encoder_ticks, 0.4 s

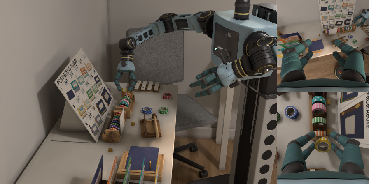R joints 60 70 -74 101 -83 58 -131, 493 -262 69, 20 43 -88, 90 -43 -1, 35, tips 19 -26 131, 19 26 131, -19 28 131, -19 -28 131. L joints 62 126 -59 132 149 -39 38, 400 329 318, 65 -54 -53, -64 -77 0, 56, tips 19 36 131, 19 -36 131, -19 -36 131, -19 36 131. Torso joints 683. Base. Camera 942 1350 814, -28 -87 -42, -95 31 0
2735,2847,1210,3198,1100,2710,558,35,19,-26,131,19,26,131,-19,28,131,-19,-28,131,2758,3483,1380,3549,3749,1599,2477,56,19,36,131,19,-36,131,-19,-36,131,-19,36,131,683,0,0,2048

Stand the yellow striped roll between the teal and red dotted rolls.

2725,2822,1203,3184,1082,2693,566,35,19,-26,131,19,26,131,-19,17,129,-19,-18,129,2758,3483,1380,3549,3749,1599,2477,57,19,37,131,19,-37,130,-19,-36,131,-19,37,131,683,0,0,2048
